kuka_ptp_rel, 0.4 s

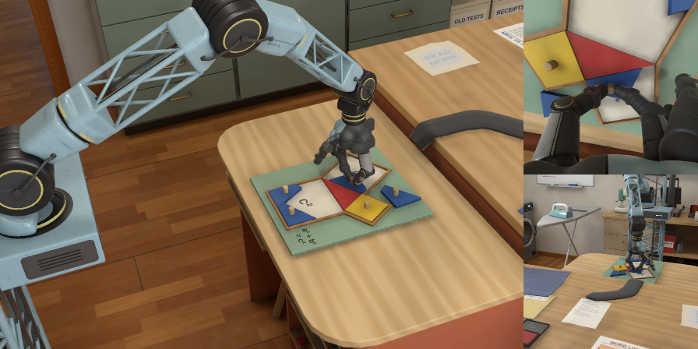R joints 4 59 21 81 -26 45 -79, 834 128 837, 0 0 -100, -27 96 0, 8, tips 0 -16 175, 30 111 167, 0 15 177, -30 112 167. Torso joints 547. Camera 204 -1175 1945, 22 77 -60, 94 -33 -7

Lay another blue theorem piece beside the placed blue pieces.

PTP_REL {A1 0.00, A2 -2.04, A3 0.20, A4 0.72, A5 0.26, A6 1.35, A7 0.14}
GRIP(0.0)
SET_thumb({thumb_x 0.0, thumb_y 1.1, thumb_z 0.3})
SET_index({index_x 0.0, index_y -9.5, index_z 6.3})
SET_middle({middle_x 0.0, middle_y 0.1, middle_z 0.1})
SET_ring({ring_x 0.0, ring_y -10.2, ring_z 6.0})
